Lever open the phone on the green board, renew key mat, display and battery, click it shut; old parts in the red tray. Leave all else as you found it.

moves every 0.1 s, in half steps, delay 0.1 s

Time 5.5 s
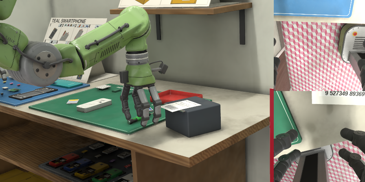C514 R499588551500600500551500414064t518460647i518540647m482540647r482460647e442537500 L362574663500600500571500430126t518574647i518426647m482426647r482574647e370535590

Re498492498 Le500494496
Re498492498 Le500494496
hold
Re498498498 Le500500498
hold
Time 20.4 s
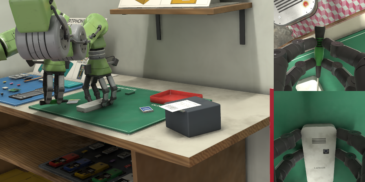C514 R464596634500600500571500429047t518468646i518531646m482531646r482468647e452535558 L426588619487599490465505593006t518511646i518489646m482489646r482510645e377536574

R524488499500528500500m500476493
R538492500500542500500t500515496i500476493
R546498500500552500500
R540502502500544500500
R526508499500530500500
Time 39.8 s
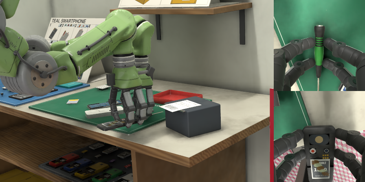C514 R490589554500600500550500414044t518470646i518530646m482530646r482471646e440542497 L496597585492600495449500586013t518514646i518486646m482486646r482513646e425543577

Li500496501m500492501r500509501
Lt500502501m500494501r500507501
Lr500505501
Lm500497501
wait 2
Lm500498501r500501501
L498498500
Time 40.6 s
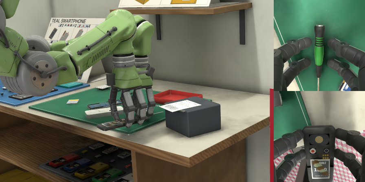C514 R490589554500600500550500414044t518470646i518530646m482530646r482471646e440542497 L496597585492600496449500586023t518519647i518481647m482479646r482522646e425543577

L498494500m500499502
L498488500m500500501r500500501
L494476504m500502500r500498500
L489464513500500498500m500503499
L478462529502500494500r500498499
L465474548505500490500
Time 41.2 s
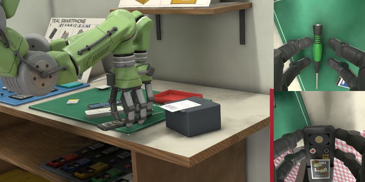C514 R490590554500600500550500414044t518470646i518530646m482530646r482471646e440542497 L495591586493600496449500586023t518519647i518481647m482479647r482521647e423541578

L463484556507500490500e459508514
Re502506502 L467490548506500492500e463502510
L478494531e476500507
L489500513502500498500e492504504
hold
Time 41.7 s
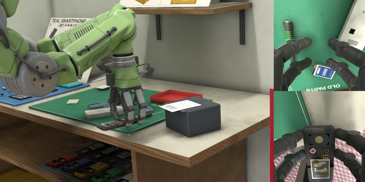C514 R489589554500600500550500414044t518470646i518530646m482530646r482471646e440543497 L487588598500600500449500586023t518519647i518481647m482480647r482520646e414543580

hold
hold
Lt500503501i500497501m500498501r500503501
Lt500516504i500484504m500485504r500516504
Lt500532504i500465504m500465504r500535504
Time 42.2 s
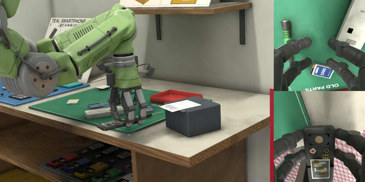C514 R490589554500600500550500414044t518470646i518530646m482530646r482471646e440543497 L488588598500600500449500586027t518521648i518479648m482479647r482521647e415543580

Lt500545499i500454499m500454499r500546500
Lt500535496i500461495m500461495r500539496
Lt500523495i500477495m500477495
hold
hold
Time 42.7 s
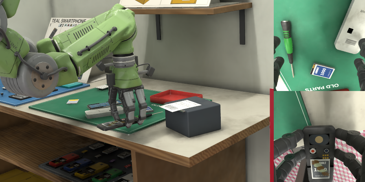C514 R490589554500600500550500414044t518470646i518530646m482530646r482471646e440543497 L488588598500600500449500586125t519570647i518429648m482430647r482571648e415543580

L498498500t500501500
hold
L496498504500510500500t500489500i500505500m500505500r500495500
L493500510498526502500t500487500i500511500m500511500r500489500
L491504518498546504500t500489500i500511500m500511500r500489500
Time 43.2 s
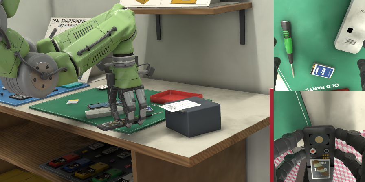C514 R490589554500600500550500414044t518470646i518530646m482530646r482471646e440543497 L487588598500600500453500588122t519568647i518430647m482430647r482571647e415543580

L489504523500562504500t500493499i500510499m500511499r500490499
L487504527500572504500t500494500i500510500m500511500r500490500
L486504529500576504500t500495500i500511500m500511500r500489500
R499498512 L486504529500578504500t500495500i500512500m500512500r500488500
R502498536500504500500 L486504529502580504500t500494500i500511499m500512497r500489499
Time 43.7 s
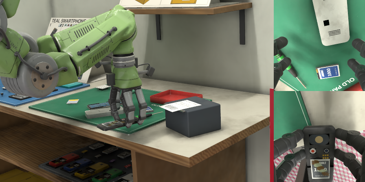C514 R490589554500600500550500414044t518470646i518530646m482530646r482471646e440543497 L485589604496600500505500600095t518556647i518446647m482446647r482555647e414540582

R507498560500506500500 L484506529504580504500t500493500i500511494m500512493r500489494
R508498579500506500500 L486506529504580504500t500492500i500512488m500513486r500488488
R510498585500508500500 L486506529504580504500t500491498i500512486m500512487r500487486
R510498583502508500500 L484504529504580504500t500491494i500509490m500503494r500491490
R506498570502506500500 L485504527504580502500t500491491i500503495m500503497r500497495
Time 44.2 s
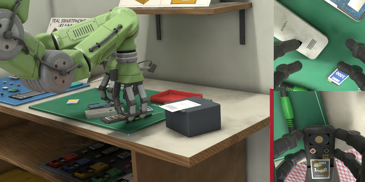C514 R491590570500600499546499411044t518470646i518530646m482530646r482471646e448543508 L482591612494600506570500571064t518545646i518466636m482467634r482534636e413537584

R503496554502504498500 L485504527506578502500t500490487i500502498r500498498
R502496532502504498500 L484504529506578500500t500491494m500503498
R499498514 L484504529506580500500t500497501i500507497m500507496r500493497
L485504527506580500500t500503501i500501500m500500499r500499500
L485504527506580500500t500500495
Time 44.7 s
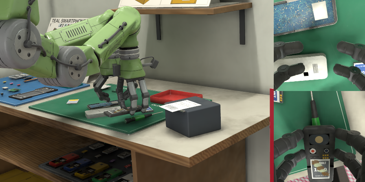C514 R493589582500600500542500409044t518470646i518530646m482530646r482471646e453543518 L478593620499599513600500507044t518531635i518472630m482472630r482528630e407537584

L484506529504580498500t500497494i500497501r500503501e472500503
Re500500500 L484506529504578498500t500497499i500504499m500504500r500496499e472496503
L484504529504578496500t500501500i500499500m500500501r500501500
L484506529504578496500t500499499i500503499m500503499r500497499
L486504529504574496500i500497501m500498501r500503501
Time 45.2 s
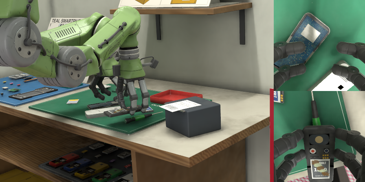C514 R493589582500600500543500409044t518470646i518530646m482530646r482471646e453543518 L475594628510599513579500439042t518531632i518473630m482473630r482527630e400537584

L489504523504564496500
L489502517502550496500
L493500512502534498500i500499500
L496500508502520500500m500499500
L498500502500508500500
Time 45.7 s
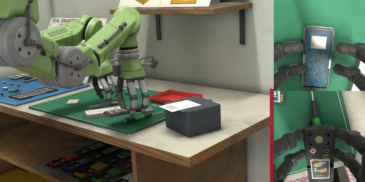C514 R493589582500600500543500409044t518470646i518530646m482530646r482471646e453543518 L473595634519598508539500408043t518530630i518471631m482471631r482529631e396537586

hold
hold
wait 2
R500498498
R500498496 L496498500
hold
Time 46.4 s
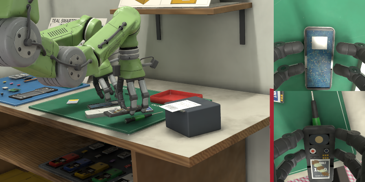C514 R493589582500600500543500409044t518470646i518530646m482530646r482471646e453543518 L472595634519598507535500406043t518530630i518471631m482471631r482529631e397537586

hold
hold
L500510498
L502518498
L500518498
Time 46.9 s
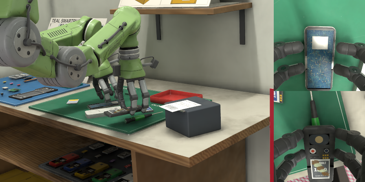C514 R493589582500600500543500409044t518470646i518530646m482530646r482471646e453543517 L472597634519598507535500406043t518530630i518471631m482471631r482529631e396537586

L500510498
L498508498
L498506498
hold
hold
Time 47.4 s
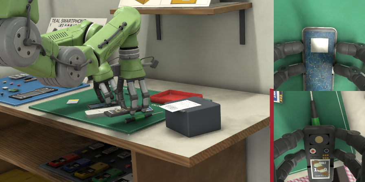C514 R493589582500600500543500409044t518470646i518530646m482530646r482471646e453543517 L472599634519598507535500406043t518530630i518471631m482471631r482529631e397539586

L498500500t500494500i500506500m500506500r500494500
Lt500488500i500511500m500511500r500489500
L498498500t500498500i500502499m500503499r500497499
Lt500499499i500503498m500505498r500495498
Li500502498m500506497r500494497
Lt500498498i500504498m500507497r500493497
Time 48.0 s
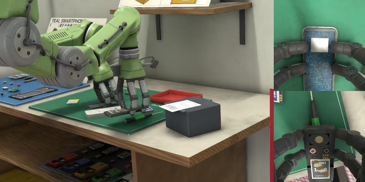C514 R493589582500600500543500409044t518470646i518530646m482530646r482471646e453543518 L472599634519598507535500406031t518524630i518477630m482474631r482526631e397539586

Lt500498499i500503499
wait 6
Rt500514496i500480495r500519495
hold
Li500501500m500508497r500492497
L498492498t500498500i500503499m500510496r500490496
L498486500
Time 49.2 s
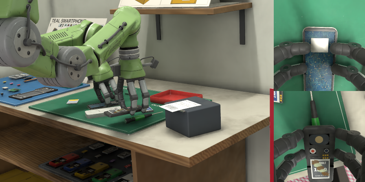C514 R493589582500600500543500409043t518470646i518530646m482530646r482471646e453543517 L472599634519598507535500406024t518521629i518481628m482474631r482526631e396539586

L496482508
L493482520
L486486543
L477494565
L472498579
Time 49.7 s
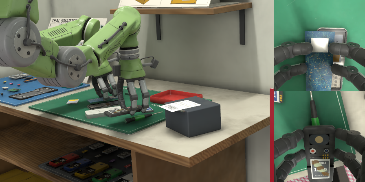C514 R493589582500600500543500409043t518470646i518530646m482530646r482471646e453543517 L470595641519598507535500406020t518519629i518483627m482474631r482526631e397537588

L472502577
L481510555
L489522527
L496522508
L498514500
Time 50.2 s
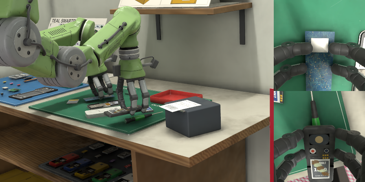C514 R493589582500600500543500409043t518470646i518530646m482530646r482471646e453543517 L465599655519598507535499406020t518519629i518483627m482474631r482526631e399536596

hold
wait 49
Lt500501500i500499501m500509497r500491497
Lt500504501i500495502m500504498r500496498
Lt500508502i500490503m500499500r500500499
Lt500507502i500490503m500498500r500502500
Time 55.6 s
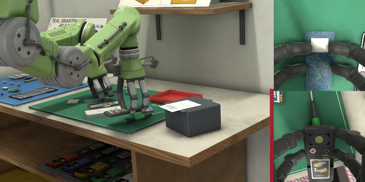C514 R493589582500600500543500409043t518470646i518530646m482530646r482471646e453543517 L465600655519598507535500406025t518522629i518481629m482474631r482526631e399537596

hold
Lt500502500m500498500
Lm500498500
L498500500i500499500m500499500
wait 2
L498496498
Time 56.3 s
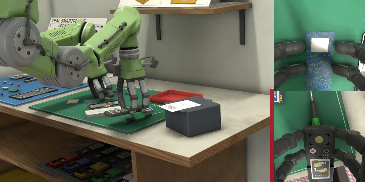C514 R493589582500600500543500409043t518470646i518530646m482530646r482471646e453543517 L465600655519598507535500406041t518528630i518472631m482472630r482528630e399537596

L498490498
L500482496
L503474490
L505478472
L511488446
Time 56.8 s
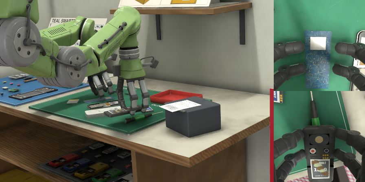C514 R493589582500600500543500409043t518470646i518530646m482530646r482471646e453543517 L466596653519598507535500406041t518528630i518472631m482472630r482528631e398536595

L518494427
L518496421
L516498429
L513498445
L508498466
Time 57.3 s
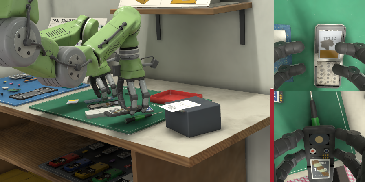C514 R493589582500600500543500409043t518470646i518530646m482530646r482471646e453543518 L470595635519598508535500406041t518528630i518472631m482472630r482528631e395538586

L503498486
L500500496
hold
hold
L498504500
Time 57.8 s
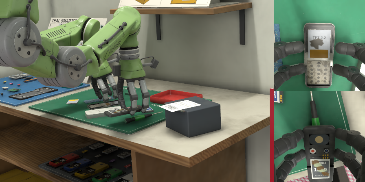C514 R493589582500600500543500409043t518470646i518530646m482530646r482471646e453543518 L471595634519598507535500406041t518528630i518472631m482472630r482528631e395538585

L498516500
L498520498
L498516498
L498510498
L498506500
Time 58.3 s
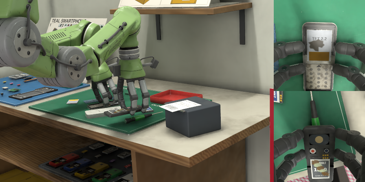C514 R493589582500600500543500409043t518470646i518530646m482530646r482471646e453543517 L471599634519598507535500406041t518528630i518472631m482472630r482528631e395539585

L498504500
hold
L498504498
hold
Lt500499500i500501500m500500501
Lt500493500i500507500m500506501r500494501
Lt500489500i500511500m500511501r500489501
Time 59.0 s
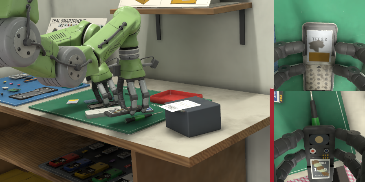C514 R493589582500600500543500409043t518470646i518530646m482530646r482471646e453543518 L471599634519598507535500406040t518528630i518472631m482472630r482528630e395540585

Lt500499499i500503498m500502499r500497499
Lt500500498i500503497m500505497r500495497
Lt500501499i500501498r500495497
Li500502499m500506498
hold
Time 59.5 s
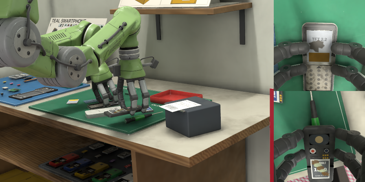C514 R493589582500600500543500409043t518470646i518530646m482530646r482471646e453543518 L471600634519598507535500406026t518521629i518480629m482474630r482525630e395540585

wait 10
L498496498t500499499i500501499m500507498r500493498
L498488498t500498499i500503499m500509497r500491497
L498474500i500503499
L502464500
L522458499502500498500
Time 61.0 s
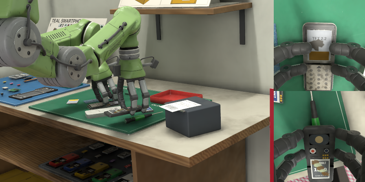C514 R493589582500600500543500409043t518470646i518530646m482530646r482471646e453543518 L471596634519598507535500406021t518520628i518483628m482474630r482525630e395538585

L550460499502500494500
Re502502502 L576472500502500492500e549478519
L592486501503500490500
L600492503505500490500
L600492501505500490500
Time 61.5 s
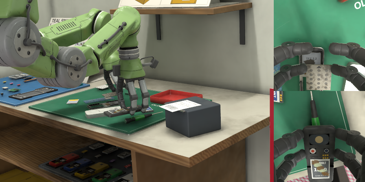C514 R493589582500600500543500410043t518470646i518530646m482530646r482471646e453544518 L488589634525597509535500406020t518519628i518483627m482474630r482525630e408534590

L600492501505500488500
L600492501505500488500
L600492499505500488500
L600492501505500486500
L596494501503500488500
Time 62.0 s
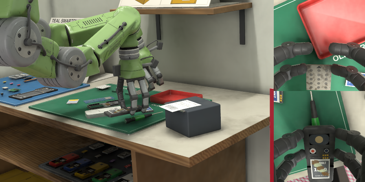C514 R493589582500600500543500409043t518470646i518530646m482530646r482471646e453544517 L513588635531594512535500406020t518519628i518483627m482474630r482525630e423529594

L590494501503500488500
L570500500505500490500
L546508500502500492500
L522506499e520496505
L504502500
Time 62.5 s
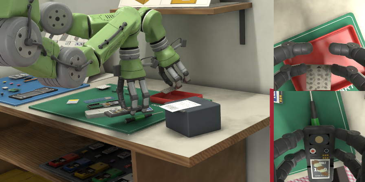C514 R493589582500600500543500409043t518470646i518530646m482530646r482471646e453544517 L535588636539591514536500407020t518519628i518484627m482474630r482525630e439520597

L496500500
hold
hold
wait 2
L496500500
hold
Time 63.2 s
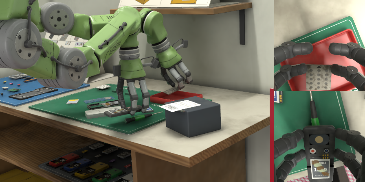C514 R493589582500600500543500409043t518470646i518530646m482530646r482471646e453544518 L535589636539591515536500407020t518519628i518484627m482474630r482525630e439521597

hold
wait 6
L496498498
L494508496
L492518494
L492522494
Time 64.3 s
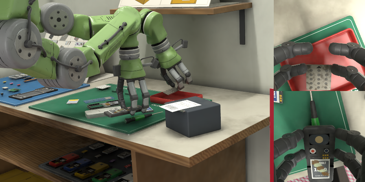C514 R493589582500600500543500409043t518470646i518530646m482530646r482471646e453544518 L534589636539591515536500407020t518519628i518484627m482474630r482525630e439521597

L494520498
L496514500
L498508500
hold
hold
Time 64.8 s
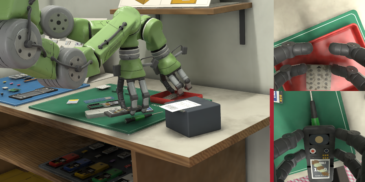C514 R493589582500600500543500409043t518470646i518530646m482530646r482471646e453544518 L534594635539591514536500407020t518519628i518484627m482474630r482525630e439523597

hold
hold
Rt500514495m500480495
hold
hold
hold
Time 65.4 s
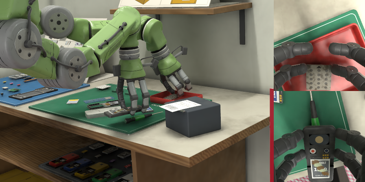C514 R493589582500600500543500409043t518470646i518530646m482530646r482471646e453544518 L534594635539591515536500407020t518519628i518484627m482474630r482525630e439523597

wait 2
Lt500502501i500498501m500506498r500494498
Lt500506501i500492502m500501499r500499499
Lt500509502i500488503m500497500r500503500
Lt500508502i500489503m500496501r500504501
Li500493501m500496501r500504501
Lt500502500
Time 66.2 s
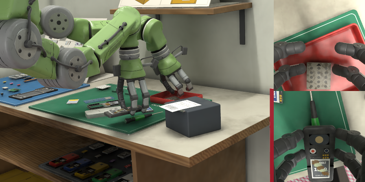C514 R493589582500600500543500409043t518470645i518530646m482530646r482471646e453544518 L534594635539591515536500407041t518529631i518472631m482472630r482528630e439523597

Li500499500
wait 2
L496496500
L496490498
L496484500
L492480506500498500500
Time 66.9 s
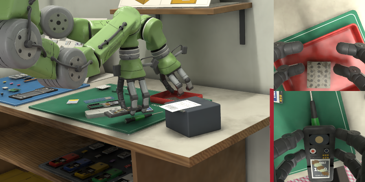C514 R493589582500600500543500409043t518470645i518530646m482530646r482471646e453544518 L534593635539591515536500407044t518530630i518470631m482470631r482529631e438523597

L481478517500496502500
L462484536500492504500
L443492557500488504500
L428500570498486504500
L424500574498486506500
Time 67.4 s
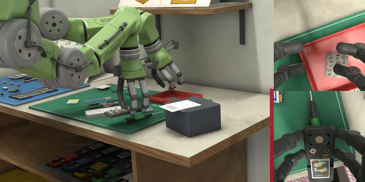C514 R493589582500600500543500409043t518470645i518530646m482530646r482471646e453544518 L525590644536592517542500409044t518530630i518470631m482470631r482529631e434525599

L424500576498486506500
L426500576496484506500
L426500574496484506500
L426498574498484506500
L426498574498484506500
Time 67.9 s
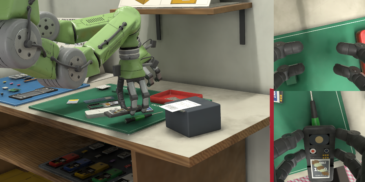C514 R493589582500600500543500409043t518470645i518530646m482530646r482471646e453544518 L505591665530594518554499416044t518530630i518470631m482470631r482529631e425527607

L426498576498486506500e482484539
L426500576496486506500
L426500576496484506500
L426500574498484506500
L426498574498486506500e484490543
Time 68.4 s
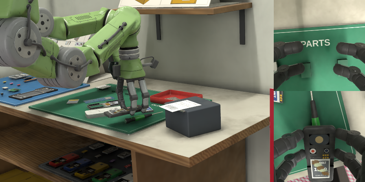C514 R493589582500600500542500409043t518470645i518530646m482530646r482471646e453544517 L486591685523596518565499424044t518530630i518470631m482470631r482529631e419524617

Re502502504 L426498572496486506500e483490547
L432500569496486506500
L451510550498490504500
L471524526500494502500
L488522507
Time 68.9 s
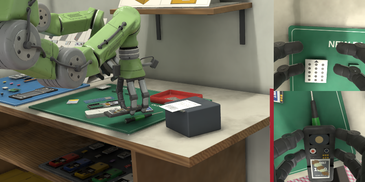C514 R493589582500600500543500409043t518470645i518530646m482530646r482471646e453544517 L470593702517597517573499431044t518530630i518470631m482470631r482529631e415521628

L496506500
hold
hold
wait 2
L500498496
hold
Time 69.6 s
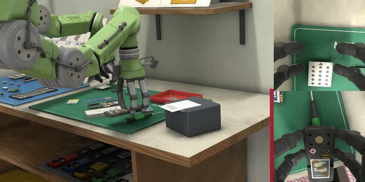C514 R493589582500600500543500409043t518470645i518530646m482530646r482471646e453544517 L469595702516597518573500432044t518530630i518470631m482470631r482529631e414522629

L500498496
hold
hold
hold
L500504496500502500500
L502510494500506500500
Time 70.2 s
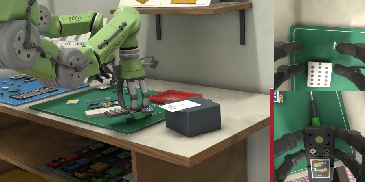C514 R493589582500600500543500409043t518470645i518530646m482530646r482471646e453544517 L469596702516597517573500432044t518530630i518470631m482470631r482529631e415522629

L502512494
L500508496
hold
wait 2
L498498498500502500500t500493500i500506500m500506500r500494500
Lt500488500i500511500m500511500r500489500
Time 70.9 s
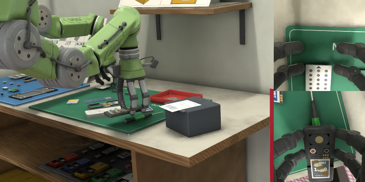C514 R493589582500600500543500409043t518470645i518530646m482530646r482471646e453544517 L470598702517597517571500430044t518530630i518470631m482470631r482529631e415522629

Lt500491500i500509500m500509500r500491500
Lt500501499i500502498m500503498r500497498
Lt500502499i500501498m500506496r500494496
Li500501498
L498498496m500506497
